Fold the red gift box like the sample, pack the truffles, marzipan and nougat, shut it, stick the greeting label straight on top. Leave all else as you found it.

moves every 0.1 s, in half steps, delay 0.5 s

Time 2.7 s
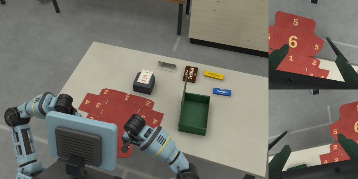C551 R485794401501600500407501536110e537776358 L404799437500600501407500537110e333778444

hold
R500496500 L500496500
R498486499e498488499 L500486500e507502507
R499474497e498476496 L499474497e511496512
R499466497e497464493 L499466497e509484508
R500458500e496458492 L499458497e507470500
R500448500e492454494 L500448500e504460493
R500450500501500498500e493456496 L500450500503500499500e503456492
R500454500e494456494 L500454500e500456493
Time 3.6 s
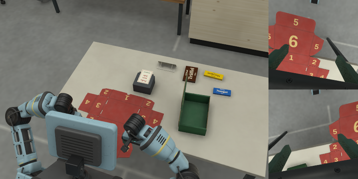C551 R485791401501600500407501536110e537773358 L403796437500600501407500537110e335777445

R500458500e496458495 L500458500500500500500e498456492
R500458500e497458493 L500458500e498456492
R500458500e497458493 L500458500e498458492
R500458500e496458492 L499458502e500458493
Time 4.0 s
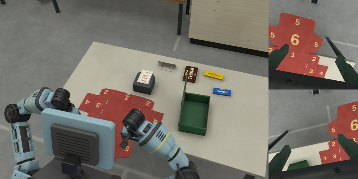C551 R485782401501600500407501536110e536766357 L403787436501600501407500537110e336772445

R500462500e497460493 L499462502e500460493
R500460500e496462495 L500462500e500460493
R500458500e496460495 L502460501e500458493
R500456500e496458495 L500456500e500456493
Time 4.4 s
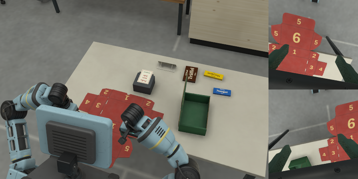C551 R485772401501600500407501536110e535756356 L403777436501600501407500537110e336762443

R500456500e496458495 L500456500e500456493
R500458500e496458495 L500458500e500458493
R501460503e498460496 L500460500e502460494
R501460503e497460498 L500458500e500458493
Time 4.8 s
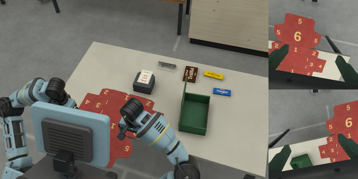C551 R485762400501600500407501536110e533745354 L403767436501600501407500537110e336751441

R500464500e498462496 L502462501e499460494
R500474500e502466494 L502474501e498466496
R501486503499500502500e502478497 L501486503e497478498
L501498503499500502500
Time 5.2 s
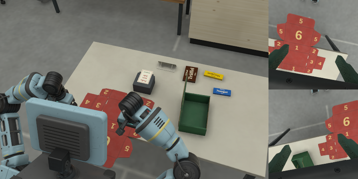C551 R485753401501600500407501536110e532736353 L403758436501600501407500536110e335741439

hold
hold
hold
hold
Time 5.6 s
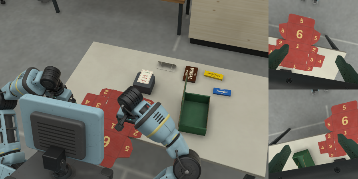C551 R485747401501600500407501536110e532729353 L404752436501600501407500537110e335735439

R502516501500506500460 L511514502500506500460e499496497
R501540503500514500460 L524532504498512499460e501496498
R502574504500524500460 L544560506500522500460e519512511
R501598506500532500460 L562586508500530500460e533516515
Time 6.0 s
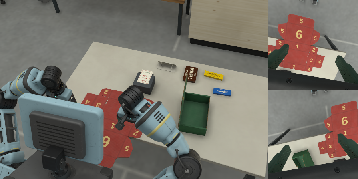C551 R485747401501600500407501536110e532729353 L404752437500600501407500537110e335734439

R503618507500538500460 L570598510500534500460e543524519
R503624507502542501460 L569596512501534498460e548532522
R501624506502542501460 L567596511499532497460
R500620507500540500464 L568596509498532499467
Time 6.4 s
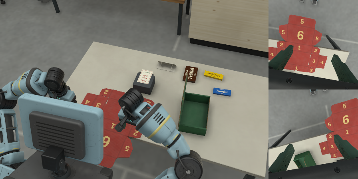C551 R485756401501600500411501545079e535732352 L409759438500600501411500545076e337735439

R500618507500538500500e514542507 L572600512500534500500
R503618507502540501500e511538505 L574602511501536498500
R504622505502540501500e512546508 L573600510501536498500
R501626506500542500500e508550517 L568596509501534498500
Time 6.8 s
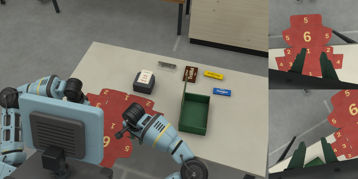C551 R485779402501600500425500567029e539739351 L422778440500600501423500563026e345739443

R500622507500540500500e507550519 L567596511501532498500
R501610506500536500500e502546518 L569596512500532500500e568562495
R502582504502526501500 L569596512500534500500e572566490
R502554501503518499500 L565596510501532498500e565562486
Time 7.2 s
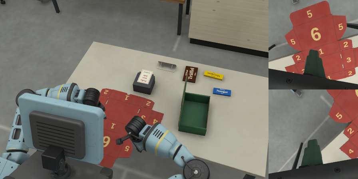C551 R485809404500600500452500587000e543751353 L440803442500600500444500583000e362754447

R499522502 L551568510502524497500e549540484
R500506500500502500500 L532544507501516498500
R500500500 L514520504
L506506502
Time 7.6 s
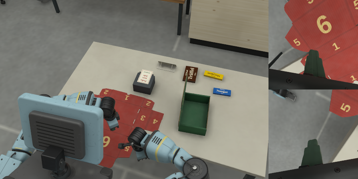C551 R485831405500600499474501597000e544759356 L453821444500600499464500593000e373763447

L502498501500500500500
hold
hold
hold
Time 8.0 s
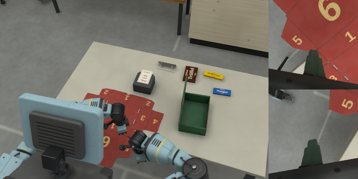C551 R486835405500600500480500598000e544762357 L462835446500600500480500598000e384773444

B503503501
B508508503
B513514506
B518520508
B523524510
B527528511
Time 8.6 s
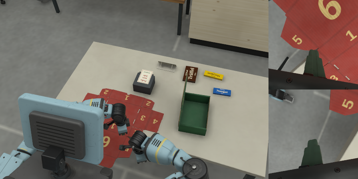C551 R486835405500600500480500598000e544762357 L463835446500600500480500598000e385774443

B529532512
B532535513
L497500501 B533536514
B534536515
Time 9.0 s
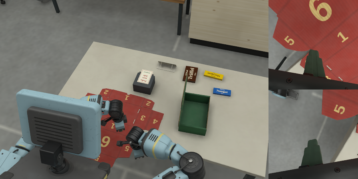C551 R480835415500600501478499597000e538762370 L456835455500600500478500598000e378774453

B533536515
B532534514
B530532512
B527529511
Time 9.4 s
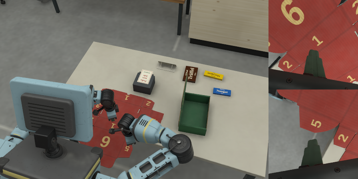C551 R470835432500600501475499597000e530762387 L445835472500600500475500597000e368774465

B523525510
B519521509
B515516506
B510510504
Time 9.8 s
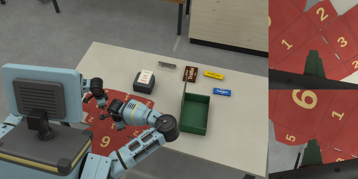C551 R456835454500600500470500595000e518762412 L429835493500600500470500596000e352774483

hold
hold
hold
hold
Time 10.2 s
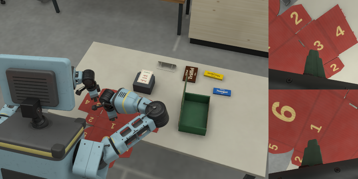C551 R444835471500600500467500594000e508762432 L416835508500600500467500594000e339774496

hold
R501518503 L501520503
R503540502 L503542502
R505564503498502499500 L504566505500502500500
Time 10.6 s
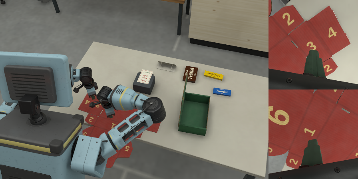C551 R443835473500600500467500594000e507762433 L414835510500600500467500594000e338774497

R504576508 L504576508
R503570507500502500500 L504568505500502500500
R502552501e494522508 L503546502
R501532498 L500528500
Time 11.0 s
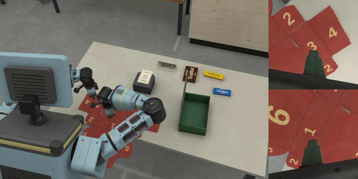C551 R443838473500600500467500594000e507764434 L414838510500600500467500594000e339776497

R500518500 L500516500
L500508500
R500502500
hold
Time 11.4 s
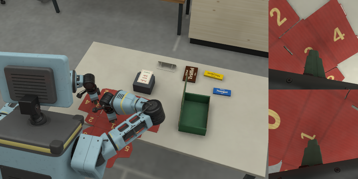C551 R443853474500600500468500595000e505771437 L415852512500600500468500595000e341784496

hold
R500502500 L500504500
R500506500
R502508501 L500506500
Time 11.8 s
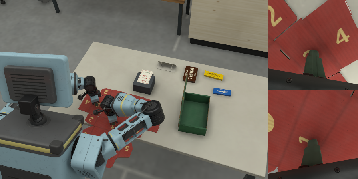C551 R443856474500600500468500595000e505772437 L415855512500600500468500595000e341785496

R502510501 L500508500
R502508501
hold
R496508502 L494508501
R486508507 L486508507
R468506515 L466508516
R450506522 L443508524499502502500
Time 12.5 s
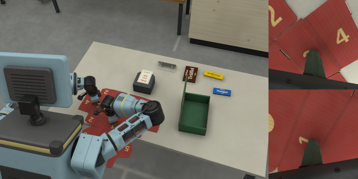C551 R443856474500600500468500595000e505773437 L415855512501600500468500595000e341785496

R437506526500502500500 L430508530
R435506526 L428508532
R435506526 L428508532
R433506528 L426508532
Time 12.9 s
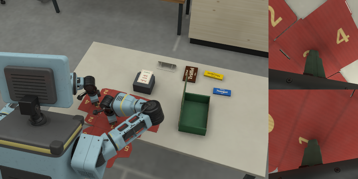C551 R442856474500600500468500595000e504773438 L414855512501600500468500595000e340785496

R433506528 L424508531
R433506528 L428508529
R435506529 L429508527
R435506529 L426508528499498502500
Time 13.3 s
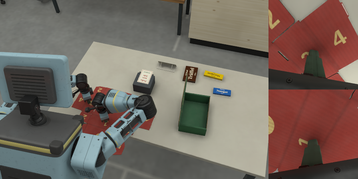C551 R429856480500600500469500595000e496774447 L401855518501600500469500595000e328785499

R435506529500498500500 L426510525499496502500
R434506531500494500500 L425510522499494502500
R436506532500490500500 L425510515499490502500
R440506529502486501500 L424508510499486502500
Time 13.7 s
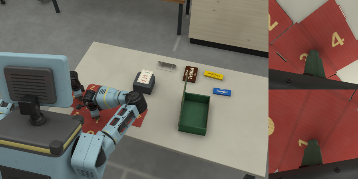C551 R414856486500600500469500595000e481777459 L385855525501600500469500595000e312785500

R447506525501486503500 L433508503499486502500
R463506519500488500500 L451510501499488502500
R478506512500492500500 L472510498497492501500
L487510498
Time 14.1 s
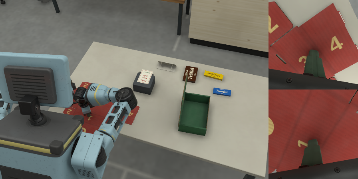C551 R402856491501600500466501594000e472778464 L372855530500600500466500594000e303785499

hold
hold
R499506502502496501500 L493510496499496502500
R499506502502492501500 L488510489499492502500
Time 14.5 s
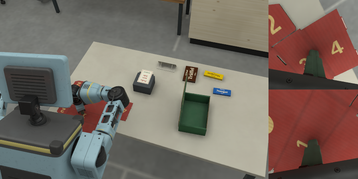C551 R392856496501600500458501591000e461780467 L360855531500600501458500591000e292785497

R499506502500486500500 L482510481499486502500
R502506501500480500500 L477510470497480501500
R503508502500474500500 L472510462497476501500
R505506503500470500500 L470510458497474501500
R507506504500470500500 L473510461497472501500
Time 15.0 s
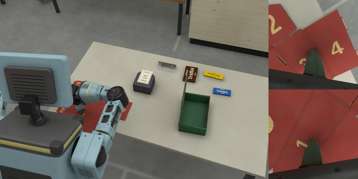C551 R391856496500600500456500590000e460780468 L359855530500600501456500590000e290785496

R510506507500472500500 L479508462496472502500
R513506509501472498500 L484508463498470503500
R516508513501472498500 L487508462499470502500
R519508515500470500500 L491510463497470501500
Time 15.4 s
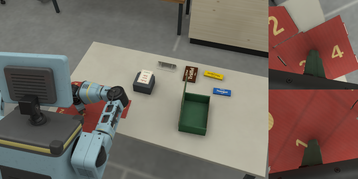C551 R391856496500600500442500582000e460780468 L355855525501600501443499582000e283785493

R522508517500470500500 L497510465497470501500
R527506520501470498500 L503508466497472501500
R529508524501470498500 L508508467497472501500
R532508528501470498500 L513508473497472501500
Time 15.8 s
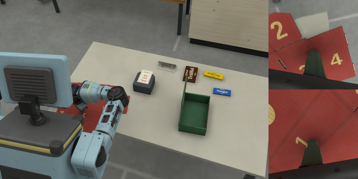C551 R393856497500600500426500567000e461780468 L351855518500600501427499568000e278786491

R535506530501472498500 L521508476499472502500
R540506534501470498500 L527508477499470502500
R542506538501470498500 L532508481497470501500
R544508539501472498500 L537508484497472501500
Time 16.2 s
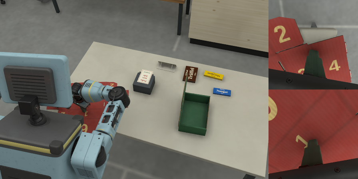C551 R396856500500600500414500552000e462780467 L350855512500600501415500553000e277787490

R544508542501472498500 L543508490500472500500
R546508543501474498500 L548508496500472500500
R550508548501474498500 L555508500497472501500
R551508550501474498500 L559508505499474502500
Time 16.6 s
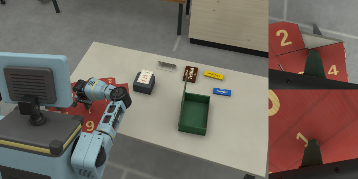C551 R401856505500600500405500532000e465780466 L354855507500600501406499534000e279788491

R549508552500476500500 L558508510500474500500
R541508544500480500500 L553508511499478497500
R530508534501486498500 L541508510498484499500
R518508519501492498500 L527506506500490500500
